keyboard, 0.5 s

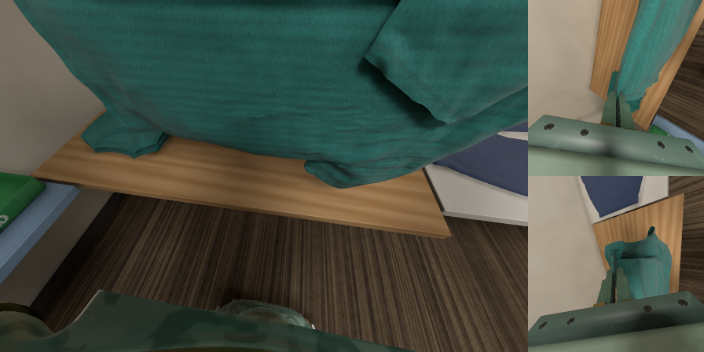R 325 -93 180, 10 76 64, -11 65 -75, 5. L -276 -93 270, 10 76 64, -11 65 -76, 4. Base. Head 9 54. Camera 448, 0 81 58, 100 0 0

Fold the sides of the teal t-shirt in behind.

R> x1 L> x1
